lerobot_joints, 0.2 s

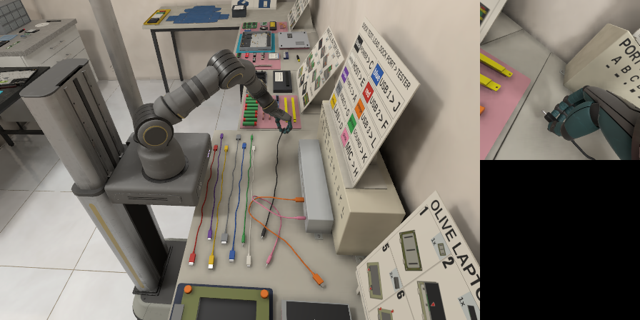R joints -26 59 36 87 92 -58 -56, 447 351 40, 2 6 -100, 96 -29 0, 6, tips 13 30 104, 19 49 105, 5 49 105. Torso joints 585. Base. Camera 394 -649 776, -10 73 -67, 99 9 -5
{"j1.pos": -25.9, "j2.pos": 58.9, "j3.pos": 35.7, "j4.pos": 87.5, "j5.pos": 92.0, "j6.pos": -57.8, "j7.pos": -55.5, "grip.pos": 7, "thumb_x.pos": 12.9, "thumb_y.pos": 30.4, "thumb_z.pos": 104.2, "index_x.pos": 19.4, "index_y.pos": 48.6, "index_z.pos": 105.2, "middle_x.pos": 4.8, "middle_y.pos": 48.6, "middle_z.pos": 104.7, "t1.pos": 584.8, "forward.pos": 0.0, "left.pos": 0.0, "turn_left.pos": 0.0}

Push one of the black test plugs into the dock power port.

{"j1.pos": -27.2, "j2.pos": 59.5, "j3.pos": 36.1, "j4.pos": 84.0, "j5.pos": 97.9, "j6.pos": -65.1, "j7.pos": -51.6, "grip.pos": 0, "thumb_x.pos": 14.8, "thumb_y.pos": 48.5, "thumb_z.pos": 96.8, "index_x.pos": 17.8, "index_y.pos": 38.5, "index_z.pos": 101.4, "middle_x.pos": 4.4, "middle_y.pos": 39.9, "middle_z.pos": 100.7, "t1.pos": 584.8, "forward.pos": 0.1, "left.pos": 0.0, "turn_left.pos": 0.0}
